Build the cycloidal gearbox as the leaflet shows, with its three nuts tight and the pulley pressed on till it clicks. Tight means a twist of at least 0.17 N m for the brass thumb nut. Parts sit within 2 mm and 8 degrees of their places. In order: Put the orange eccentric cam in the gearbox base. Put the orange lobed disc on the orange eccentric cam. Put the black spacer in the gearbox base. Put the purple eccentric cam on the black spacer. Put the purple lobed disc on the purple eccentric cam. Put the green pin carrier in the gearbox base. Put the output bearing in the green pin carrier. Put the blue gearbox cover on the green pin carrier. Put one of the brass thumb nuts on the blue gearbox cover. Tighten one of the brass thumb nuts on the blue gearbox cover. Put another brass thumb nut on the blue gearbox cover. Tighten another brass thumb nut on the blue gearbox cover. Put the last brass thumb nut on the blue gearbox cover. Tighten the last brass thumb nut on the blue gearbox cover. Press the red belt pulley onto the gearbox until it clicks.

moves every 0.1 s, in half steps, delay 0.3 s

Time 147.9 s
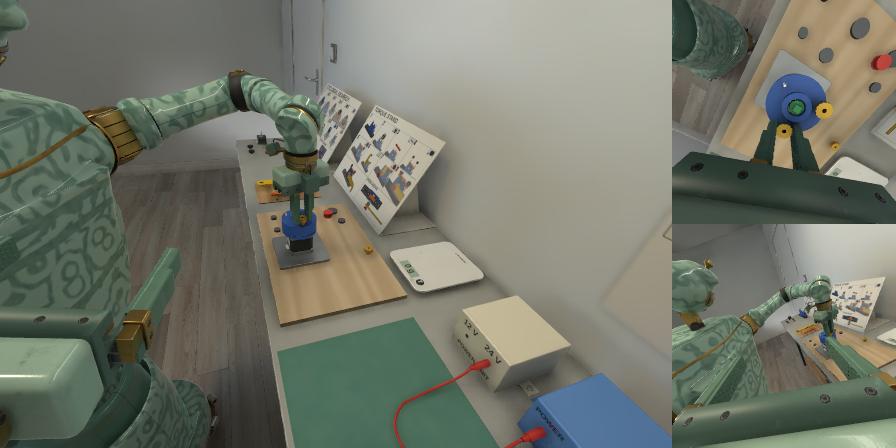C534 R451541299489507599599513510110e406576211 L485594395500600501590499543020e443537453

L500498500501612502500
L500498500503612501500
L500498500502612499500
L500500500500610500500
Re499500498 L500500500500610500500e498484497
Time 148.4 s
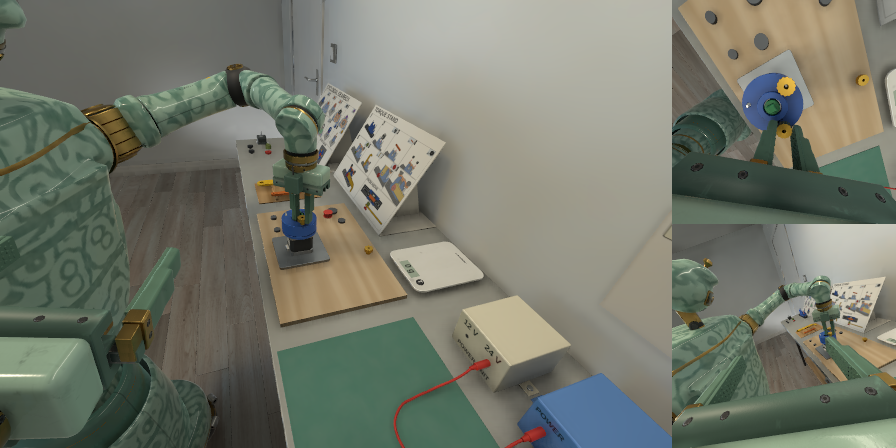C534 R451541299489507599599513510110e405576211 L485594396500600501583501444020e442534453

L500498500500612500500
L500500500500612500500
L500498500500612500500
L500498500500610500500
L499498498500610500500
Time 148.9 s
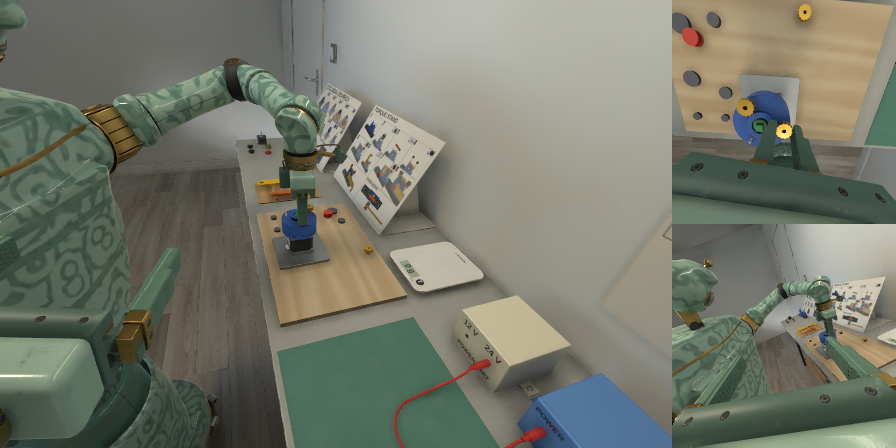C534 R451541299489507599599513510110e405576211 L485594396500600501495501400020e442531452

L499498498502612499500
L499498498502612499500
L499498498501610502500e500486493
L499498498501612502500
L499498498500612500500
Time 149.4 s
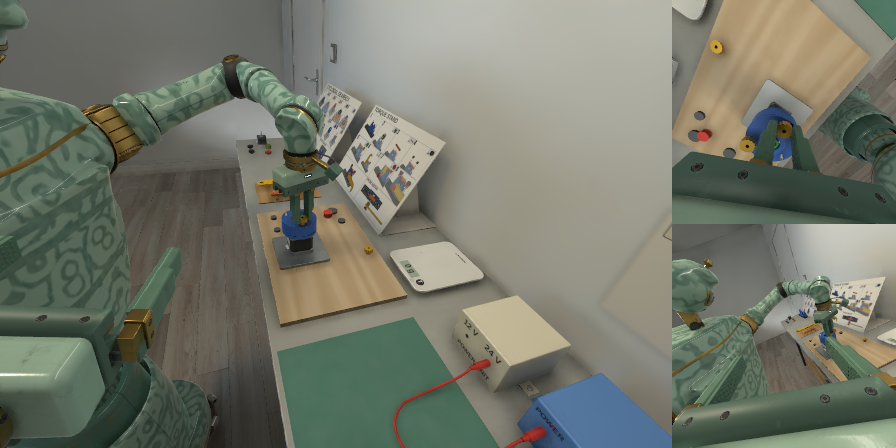C534 R451541299489507599599513510110e405575211 L485594396501600501412501453020e441529452

L499498498500610500500
L499498498500610500500
L499498498501612502500
L499498498501610502500
L499498498501612502500e500490496
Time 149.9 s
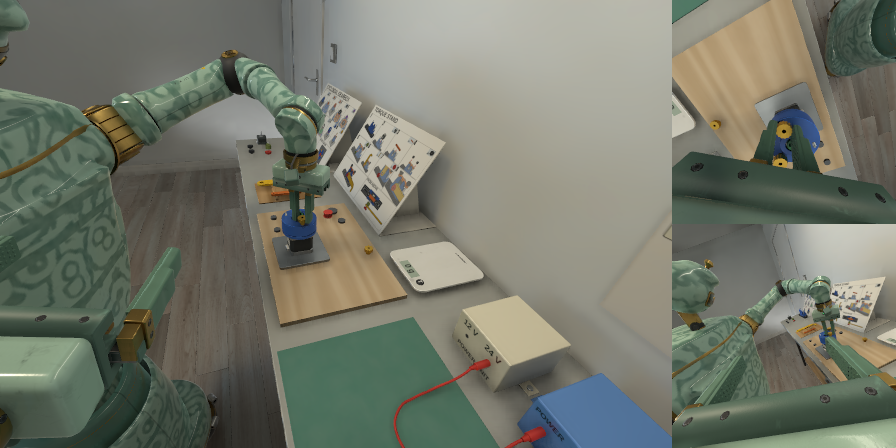C534 R451541299489507599599513510110e406576211 L485594396501600501414500551020e441527451

L499498498501612502500
L497498499501610502500
L497498499500594500500
L497498499500552500500
L497498499500516500500
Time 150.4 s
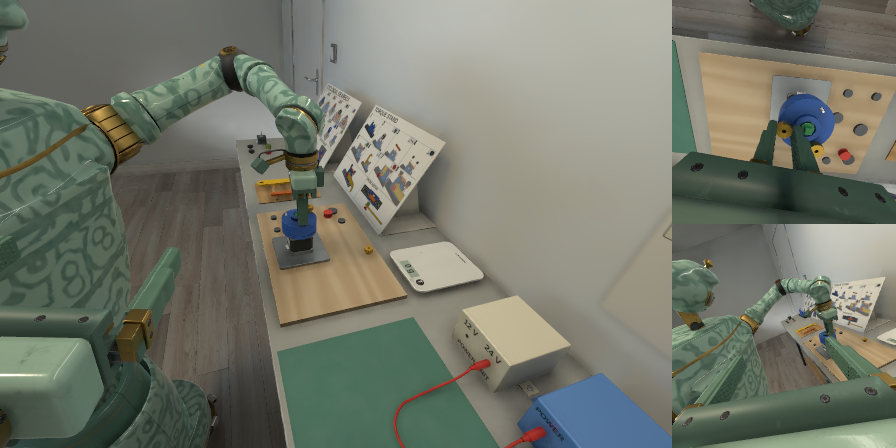C534 R451541299489507599599513510110e405576211 L485594396500600501499499600020e441525450

hold
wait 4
L497498499500500500510
L497498499500500500505
hold
L500500500
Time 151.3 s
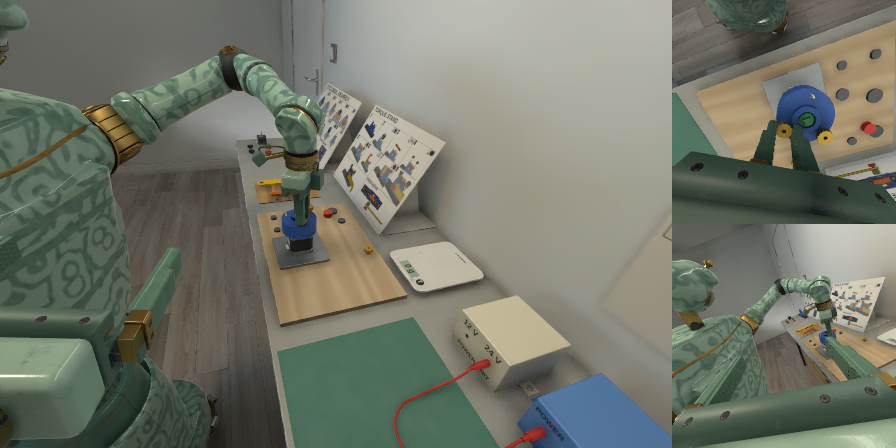C534 R451541299489507599599513510110e406576211 L485594396500600501523499597020e441525450

L500500500500482500500
L500500500500440500500e501496497
L498498501500406500500
L498498501500392500500
L500500500499390498500
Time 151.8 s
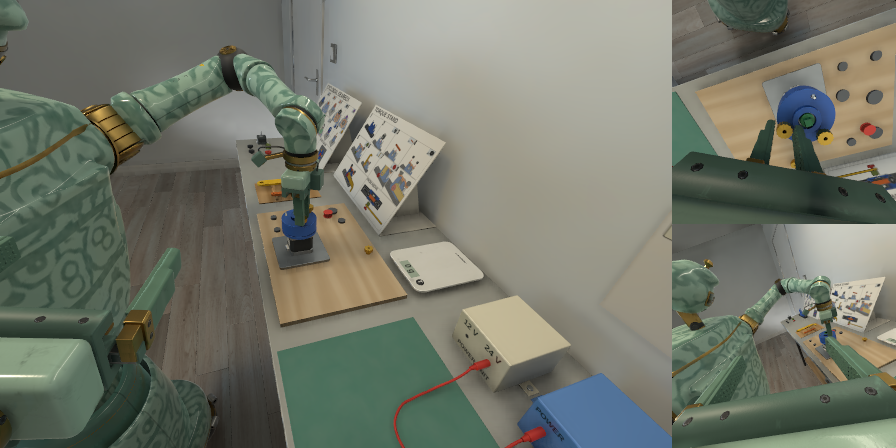C534 R451541299489507599599513510110e405576211 L485594395500600501512499599025e441525450

L500500500499388498500
L498498501499388498500
L498498501500390500500
L500500500500390500500e499502503
L500500500499390498500
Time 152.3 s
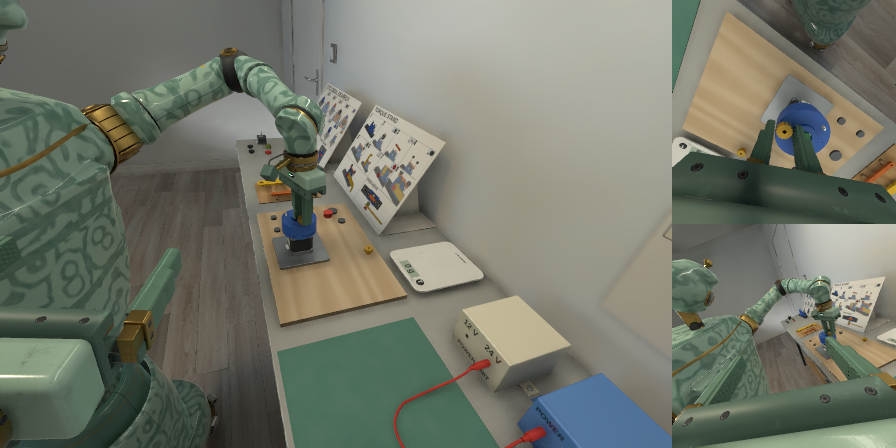C534 R451541299489507599599513510110e405576211 L485594395500600501422500563025e441527451

L497498499499388498500
L497498499499388498500
L500500500500390500500
L500500500500388500500
L500498500499390498500e502504499
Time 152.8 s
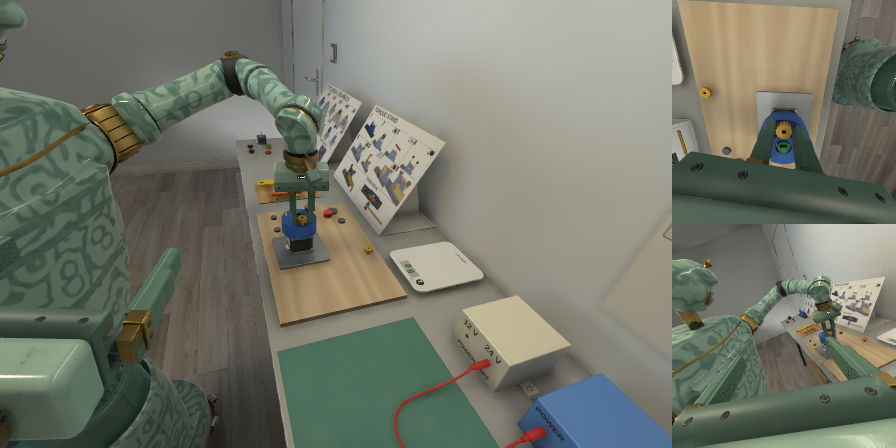C534 R451541299489507599599513510110e405575211 L485594395500600501406501467025e441529452

L498498501499388498500
L498498501499390498500
L498500501500390500500
L498500501500390500500
L500500500500388500500
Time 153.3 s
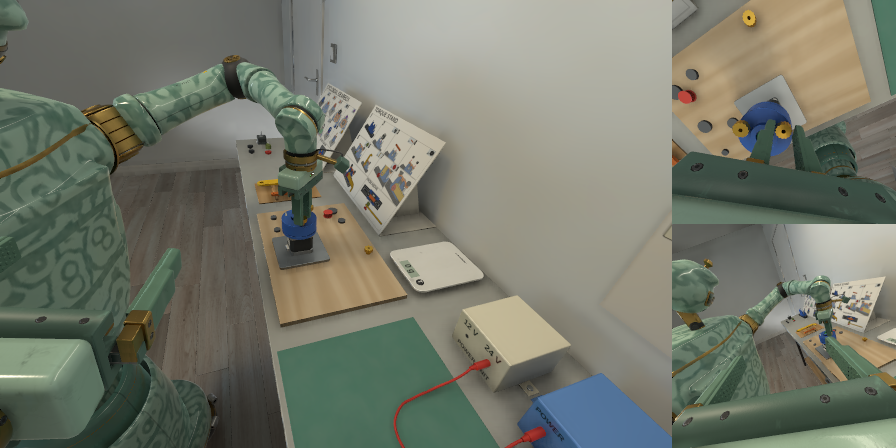C534 R451541299489507599599513510110e406576211 L485594396500600501481501402025e442531452

L499498498500388500500
L500498500499390498500e501504502
L498500501499390498500
L498498501500388500500
L499498498500390500500
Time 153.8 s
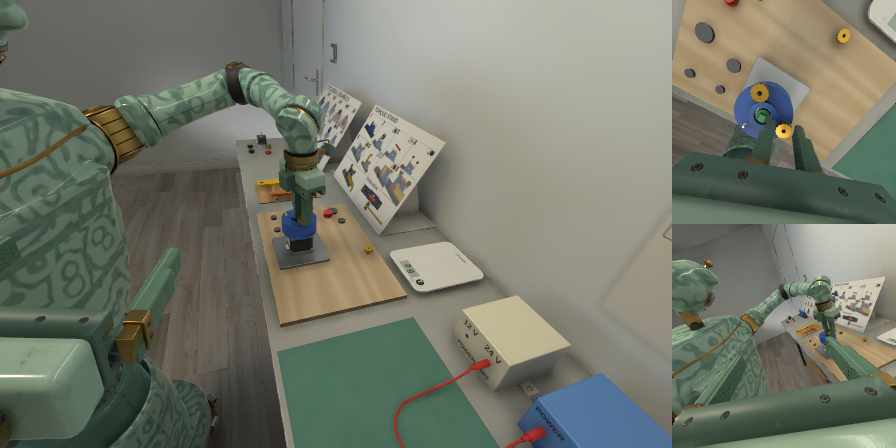C534 R451541299489507599599513510110e405576211 L485594395500600501574501433025e442534453

L500500500499390498500
L498500501499388498500
L498500501500388500500e501508502
L499498498498406501500
L499498498500448500500
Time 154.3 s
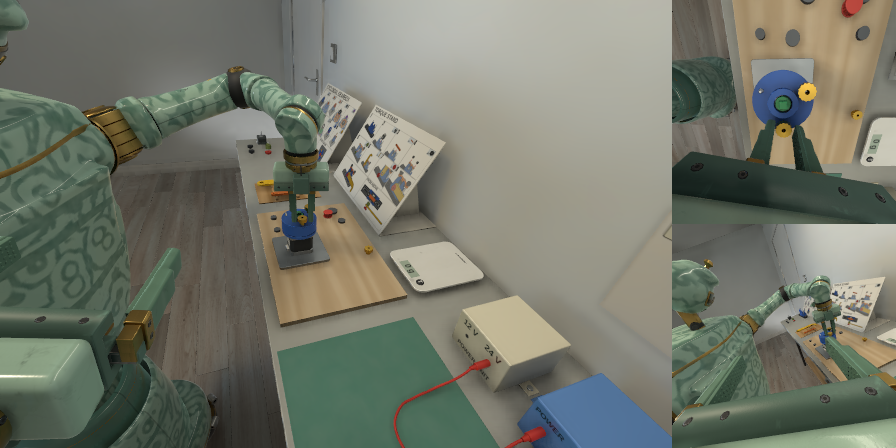C534 R451541299489507599599513510110e406576211 L485594396501600501596499529025e443537453

L498500501500484500500
hold
hold
L500498500500502500484
hold
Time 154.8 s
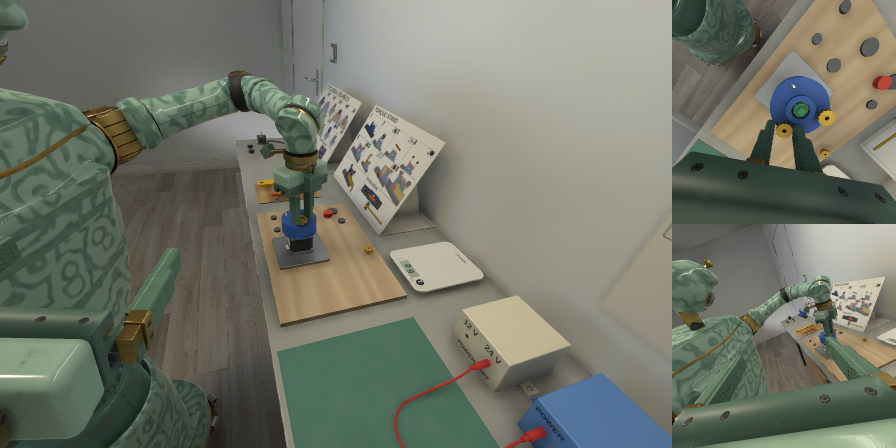C534 R451541299489507599599513510110e406576211 L485595395500600501567499574025e443538453

hold
hold
L500498500500516500500
L500498500500558500500
L500498500500596500500
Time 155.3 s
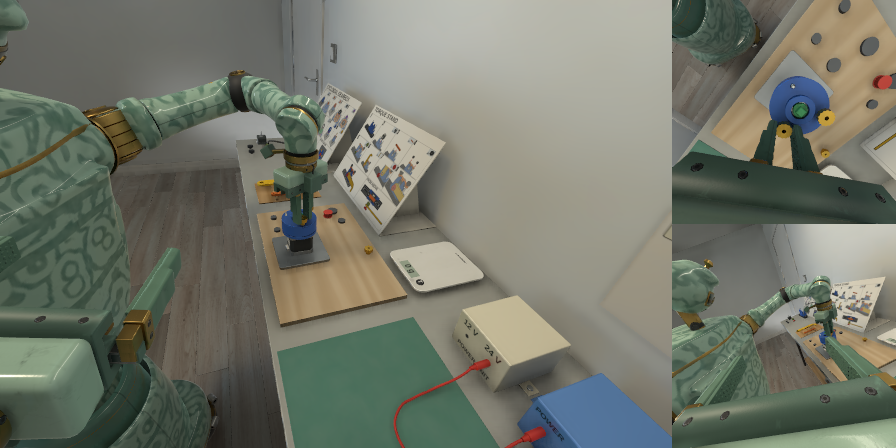C534 R451541299489507599599513510110e406576211 L485595396500600501568499574020e443538453

L500498500500610500500
L500498500500610500500e496484500
L500498500500610500500
L500498500502610499500
L500498500502612499500
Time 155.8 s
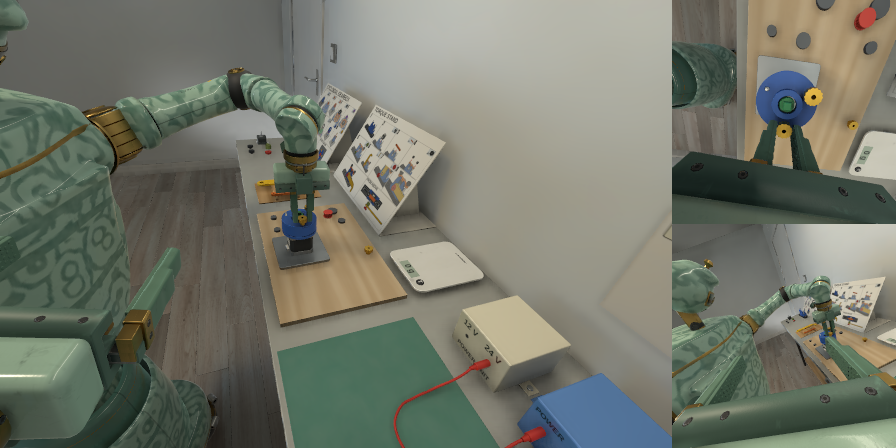C534 R451541299489507599599513510110e405576211 L485595396500600501600500503020e442536453

L500498500500612500500
L500498500501612502500
L500498500503612501500e499484494
L499498498500612500500
L499498498500612500500
